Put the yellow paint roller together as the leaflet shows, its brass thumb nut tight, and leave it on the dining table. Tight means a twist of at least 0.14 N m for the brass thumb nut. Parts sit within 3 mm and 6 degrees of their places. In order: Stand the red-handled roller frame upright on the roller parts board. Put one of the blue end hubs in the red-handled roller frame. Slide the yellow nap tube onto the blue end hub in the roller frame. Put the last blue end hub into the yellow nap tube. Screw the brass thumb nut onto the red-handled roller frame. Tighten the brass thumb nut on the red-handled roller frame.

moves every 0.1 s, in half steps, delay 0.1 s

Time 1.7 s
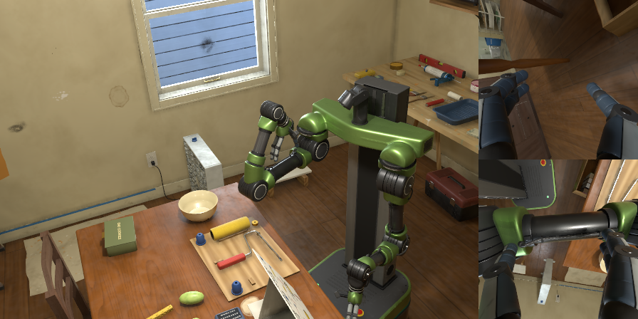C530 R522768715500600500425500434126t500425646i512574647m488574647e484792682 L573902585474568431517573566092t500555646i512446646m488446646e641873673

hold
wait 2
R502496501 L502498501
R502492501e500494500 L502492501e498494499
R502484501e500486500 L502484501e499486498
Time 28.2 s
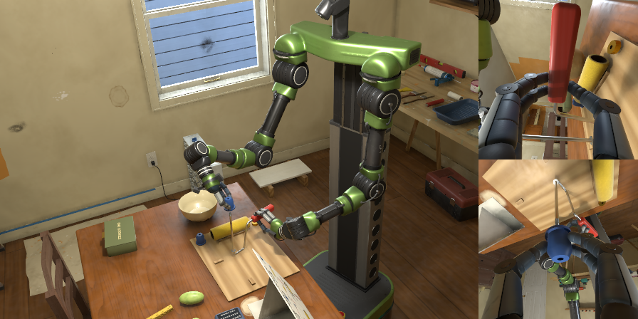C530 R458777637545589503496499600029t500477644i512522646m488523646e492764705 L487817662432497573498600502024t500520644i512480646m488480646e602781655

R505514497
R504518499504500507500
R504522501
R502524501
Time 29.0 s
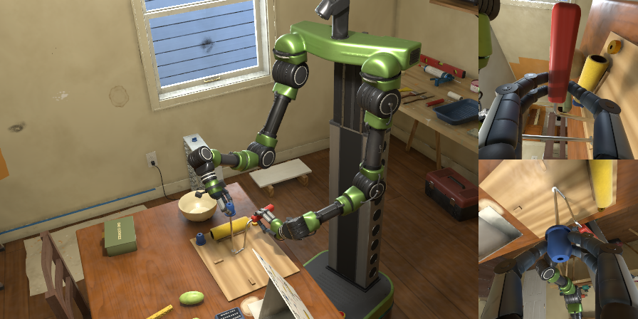C530 R459785637540592506496496600029t500477644i512522646m488523646e495766706 L487817662432497573498600502024t500520644i512480646m488480646e602781655

R501574504
R501584504
R499590504
R499592502t500521493i500483494m500481493
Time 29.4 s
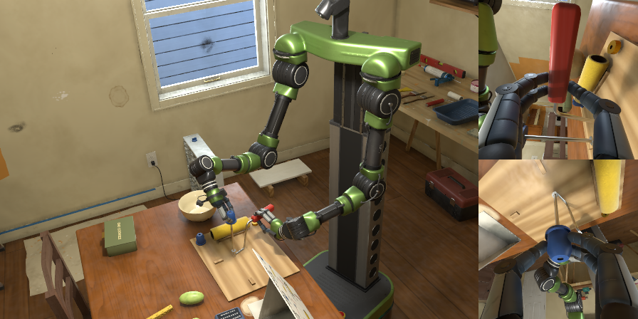C530 R458799637540592506496496600029t500477644i512522646m488523646e498768708 L487817662432497573498600502024t500520644i512480646m488480646e602781655

R499592502
R501590502t500524491i500480492m500479492
R501590504t500526489i500478491m500476491
R501590504t500528488i500477491m500475490
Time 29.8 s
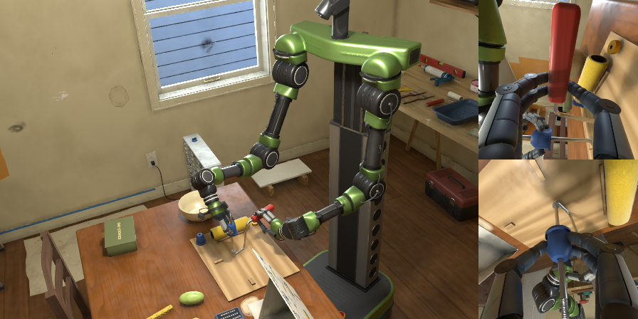C530 R458815637540592506496496600028t500477645i512522646m488523646e499769710 L487817662432497573498600502024t500520644i512480646m488480646e602781655

R501588504
R501580502
R501566502
R501550502
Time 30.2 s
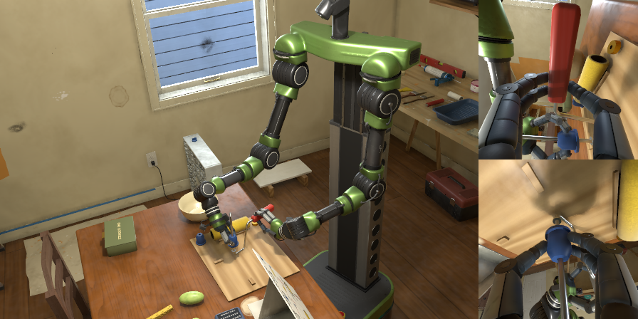C530 R458827637540592506496496600028t500477645i512522646m488523646e499769710 L487817662432497573498600502024t500520644i512480646m488480646e602781655

R501532502
R501520502t500521492i500483494m500481494
Rt500507498i500494498m500493498
Rt500499500i500501500m500501500
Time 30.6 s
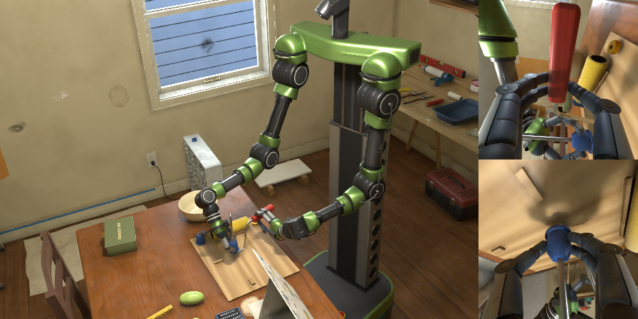C530 R458833638540592506496496600029t500477645i512522646m488523646e499769709 L487817662432497573498600502024t500520644i512480646m488480646e602781655

Rt500498500i500502500m500502500
Rt500497500i500503500m500503500
Rt500496500i500504500m500504500
Rt500492500i500507500m500507500
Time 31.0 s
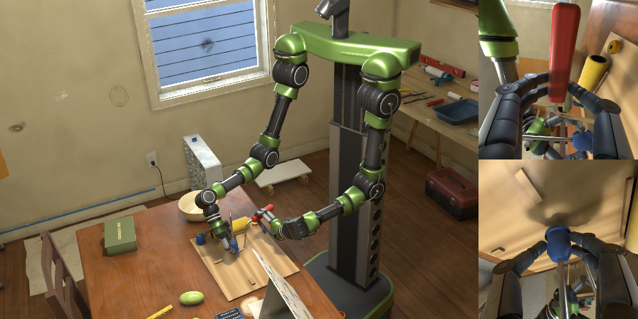C530 R458834638540592506496496600037t500473645i512526646m488527646e499769709 L487817662432497573498600502024t500520644i512480646m488480646e602781655

Rm500505500
hold
hold
Ri500501501
hold
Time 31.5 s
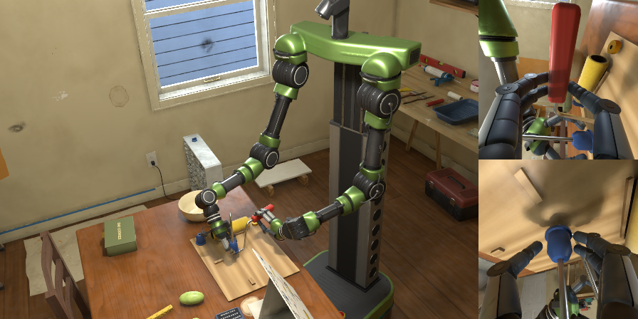C530 R458834638540592506496496600048t500467645i512532647m488531646e499769709 L487817662432497573498600502024t500520644i512480646m488480646e602781655

hold
R494492500
R484486498
R468476496
R457470499499498502500t500496501i500505500m500505501
R449468512499494504500t500487501i500513500m500514501
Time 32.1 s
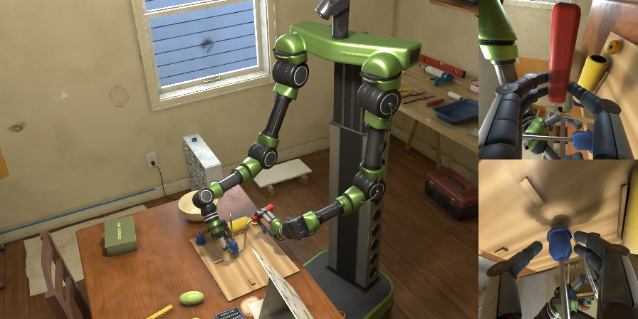C530 R453831637539592506496496600049t500466645i512532647m488532646e495767708 L487817662432497573498600502024t500520644i512480646m488480646e602781655

R452472533498488508500t500487500i500514499m500514500
R463476563494478515500i500510500
R479478588492470525500
R495480608490462532500i500502500
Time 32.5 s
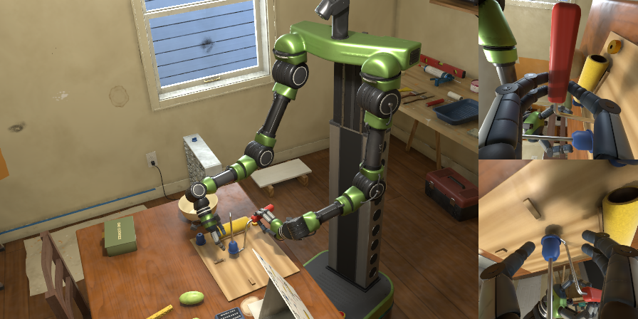C530 R446826647529595506483499599075t500453645i512545647m488546646e495768711 L487817661432497573498600502024t500520644i512480646m488480646e602781655

R507482617489458536500
R513486619486460538500
R516492614487464536500
R513494592489472528500
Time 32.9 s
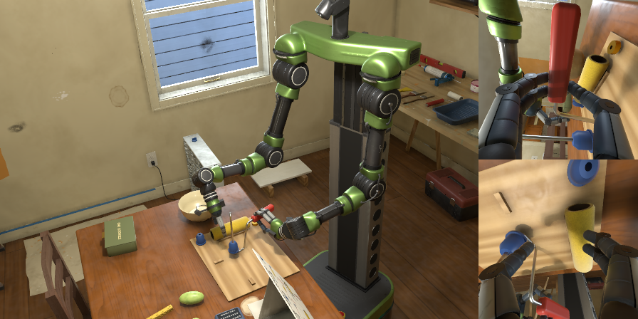C530 R446824664509600503464500593076t500453645i512546647m488546646e508776725 L487817662432497573498600502024t500520644i512480646m488480646e602781655

R510496567493480521500
R506498539
R504500517498496506500
hold
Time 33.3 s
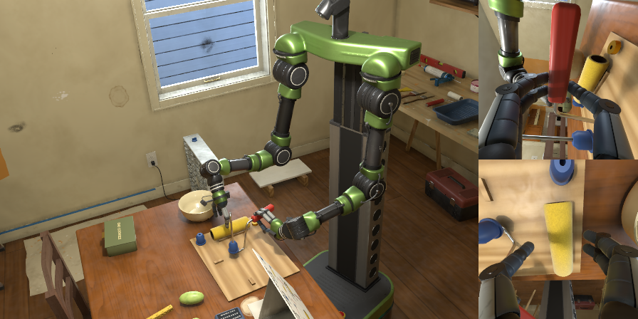C530 R447824673500600500456500590076t500453645i512546647m488546646e515778730 L487817662432497573498600502024t500520644i512480646m488480646e602781655

hold
hold
R503504503
R503512503
R501526502
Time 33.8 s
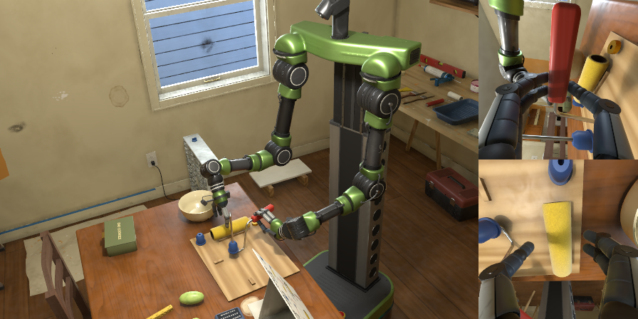C530 R447826673500600500456500590076t500453645i512546647m488546646e515778731 L487817662432497573498600502024t500520644i512480646m488480646e602781655

R501536502
R502544501
R502548501
R502546501
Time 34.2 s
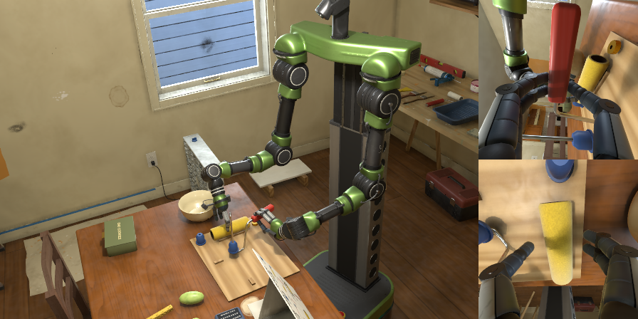C530 R447832673500600500456500590076t500453645i512546647m488546646e515779731 L487817662432497573498600502024t500520644i512480646m488480646e602781655

R502544501
R502534501
R502526501
hold
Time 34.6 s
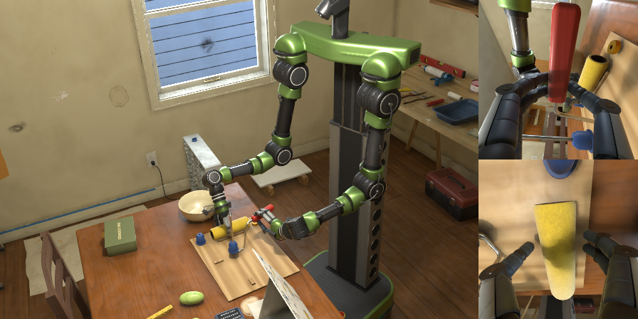C530 R447839673500600500456500590076t500453645i512546647m488546646e515779731 L487817662432497573498600502024t500520644i512480646m488480646e602781655

hold
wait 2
Rt500509500i500492500m500491500
Rt500513500i500488500m500488500
Rt500512500i500488500m500488500
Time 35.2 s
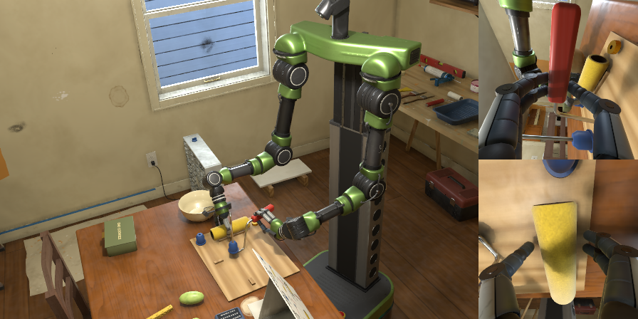C530 R447839673500600500456500590069t500457645i512543647m488542646e515779731 L487817662432497573498600502024t500520644i512480646m488480646e602781655

Rt500511500i500488500m500488500
Rt500504500i500497500m500497500
Rt500513497i500491498m500491498
Rt500525492i500482495m500482495
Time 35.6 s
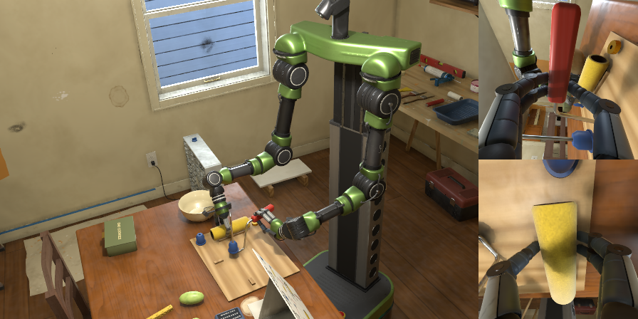C530 R447839673500600500456500590052t500465645i512534647m488534647e515779731 L487817662432497573498600502024t500520644i512480646m488480646e602781655

Rt500532488i500476493m500476493
R501494502
R501486502t500531489i500473493m500473493
R502470501498500501500
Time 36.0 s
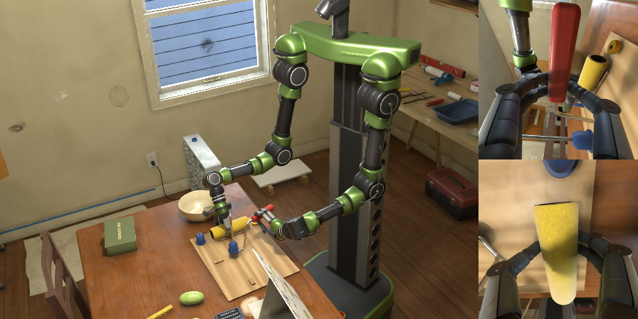C530 R447839673500600500456500590049t500468644i512534646m488534646e515779731 L487817662432497573498600502024t500520644i512480646m488480646e602781655

R503448495495496505500
R505424487485492511500
R510402478473484518500
R516388471461476525500
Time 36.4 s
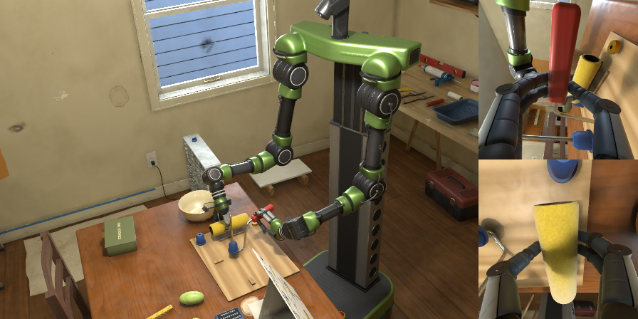C530 R447830672496600495454503588049t500468644i512534646m488534646e518779732 L487817662432497573498600502024t500520644i512480646m488480646e602781655

R519376466453470531500
R522372462450468535500
R525370459447466538500
R524370457447466538500
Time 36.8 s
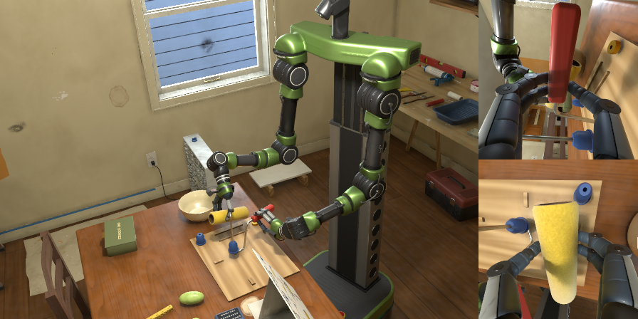C530 R450810666482593467438515577049t500468644i512534646m488534646e525780736 L487817662432497573498600502024t500520644i512480646m488480646e602781655

R524370457447466538500
R519370457449466536500
R519370459450468535500
R518370461450470535500
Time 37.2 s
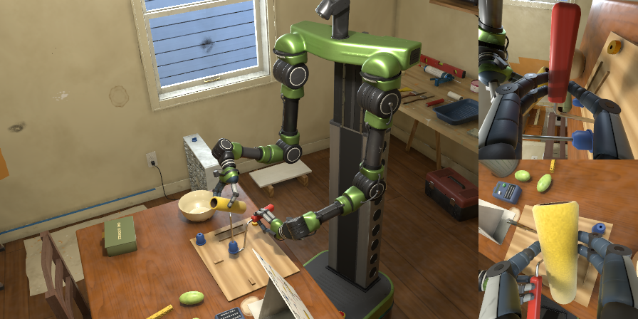C530 R453785657473571435419520555049t500468644i512534646m488534646e527780737 L487817662432497573498600502024t500520644i512480646m488480646e602781655

R520370464448470534500
R521376460445468535500
R522386456442466539500
R521406450442468541500
